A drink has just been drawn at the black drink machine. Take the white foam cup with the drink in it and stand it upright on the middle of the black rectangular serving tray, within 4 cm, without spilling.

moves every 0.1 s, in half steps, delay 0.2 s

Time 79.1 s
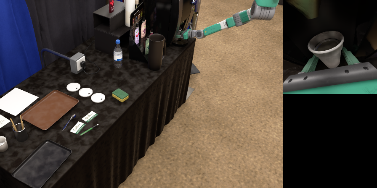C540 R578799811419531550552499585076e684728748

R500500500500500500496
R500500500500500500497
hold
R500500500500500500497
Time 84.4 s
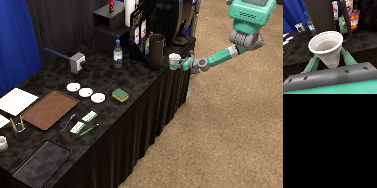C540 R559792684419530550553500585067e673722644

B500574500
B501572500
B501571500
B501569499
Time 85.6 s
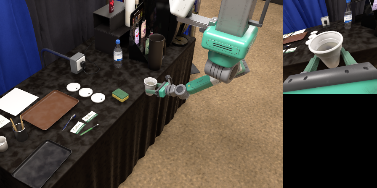C540 R516792614419530551553500585067e631722576

B500529500
B500523500
B500517500
B500512500
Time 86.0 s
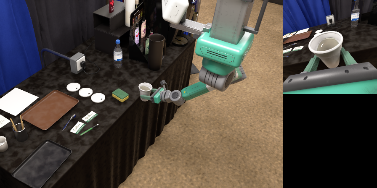C540 R509792602419530551553500585067e625722565

B500506500
hold
hold
hold
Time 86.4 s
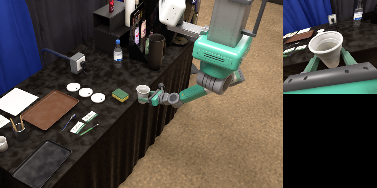C540 R506792599419530551553500585067e623722562

hold
hold
hold
hold
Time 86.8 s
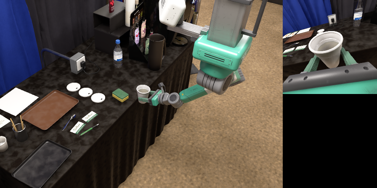C540 R507792599419530551553500585067e623722562

hold
hold
hold
hold
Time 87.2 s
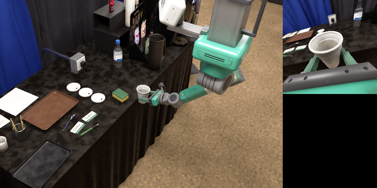C540 R507792599419530551553500585067e623722562

hold
hold
hold
hold
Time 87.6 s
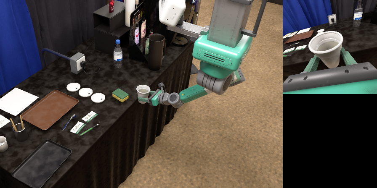C540 R507792599419530551553500585067e623722562

hold
hold
hold
hold
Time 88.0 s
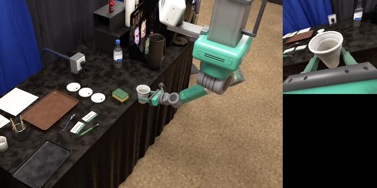C540 R507792599419530551553500585067e623722562

R500498500e502500503
Re505502506
Re506506508
Re507508510
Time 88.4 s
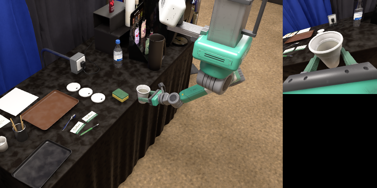C540 R507792599419530551553500585067e623722563

Re508508511
Re508510511
Re508510511
Re507508510
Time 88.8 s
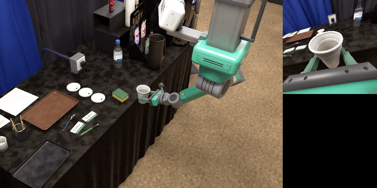C540 R507792599419531551553500585067e625724565

Re506506508
hold
R500500500e502504503
Re501502502
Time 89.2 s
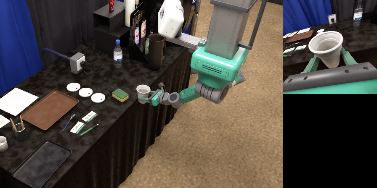C540 R507792599419531551553500585067e626725567

hold
hold
hold
R497500500
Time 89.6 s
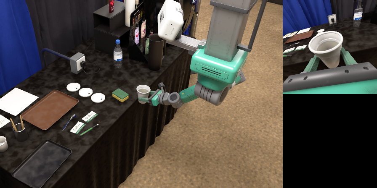C540 R507791599419530551553500585067e626725567

R487500490
R473500478500498500500
R454500460500496500500
R438500445500494500500
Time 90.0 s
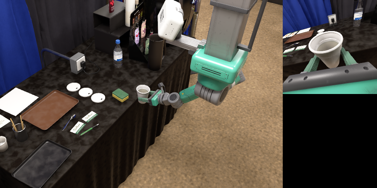C540 R505792598419530551553500585067e624726568

R423500433500492500500
R417498427500492500500
R415498424500492500500
R413500423500492500500
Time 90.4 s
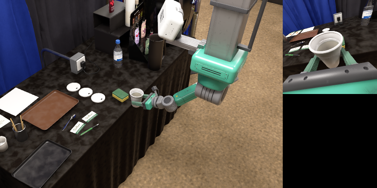C540 R492792586417531547549500587067e612730572

R412500421500490500500e421540505
R413500423498490501500
R415500424498492501500
R415500424500492500500
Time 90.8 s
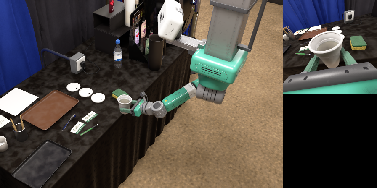C540 R475792570415531542544500590067e596738574

R413500423500492500500
R413500423500492500500
R415500424500492500500
R415500424500492500500
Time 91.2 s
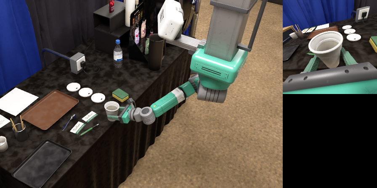C540 R457792555412531537539500592067e577745572

R415502424501492502500
R415502422501492502500e417528460
R415502422500490500500
R415502424498490501500
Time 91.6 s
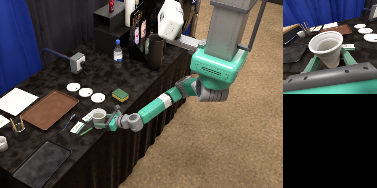C540 R440793539411531533534500594067e559750565

R414502427498492501500
R415504424500492500500
R416504423500492500500
R415504424500492500500
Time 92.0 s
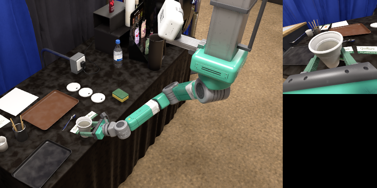C540 R423793523409531527529500596067e541752555

R415504424500492500500
R415504424500490500500
R415504424501490502500
R415504424498490501500
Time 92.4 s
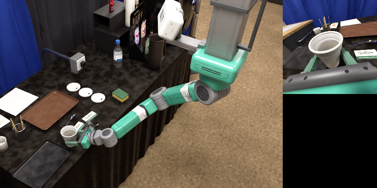C540 R406795507408531522523500597067e525751542

R418502429498492501500
R427502437500494500500
R441510449500494500500
R456516463
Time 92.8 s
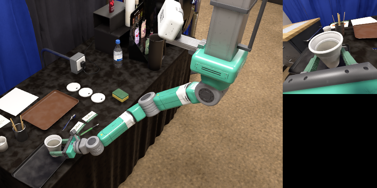C540 R389796492406531517518500598067e511747524

R471526479
R480530487501498502500
R488526494
R494516499
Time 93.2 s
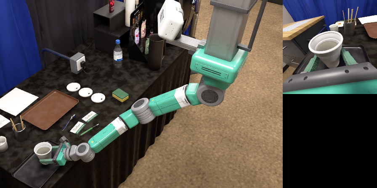C540 R381801485406531515515500599067e506745510

R498508501
hold
hold
hold
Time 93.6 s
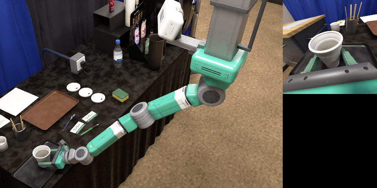C540 R380804484406530514515500599067e505745507

R501502502499500498527
hold
R500502503
hold
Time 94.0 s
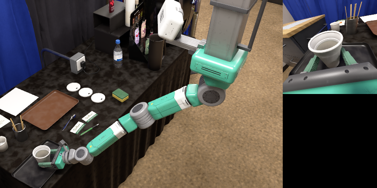C540 R380804484406531514515500599088e505745507

R501500502
R513498497
R529496495
R551494494
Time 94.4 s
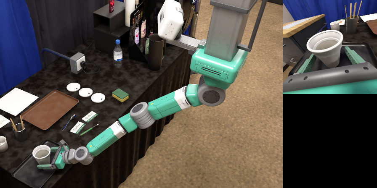C540 R380804484406531514515500599094e506745508

R566488490
R577480489e542524571
R580472487
R579466488
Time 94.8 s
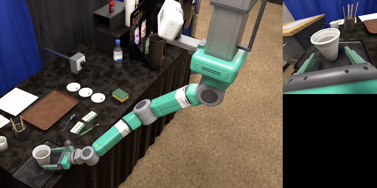C540 R391802483406531514515500599094e513750522

R572464488
R553468490
R535478493
R522486496
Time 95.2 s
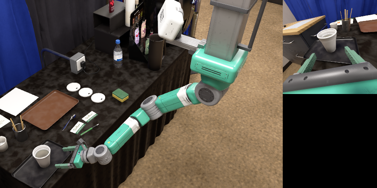C540 R407795481406531514515500599094e521753532

R513492497
R506496498
hold
hold
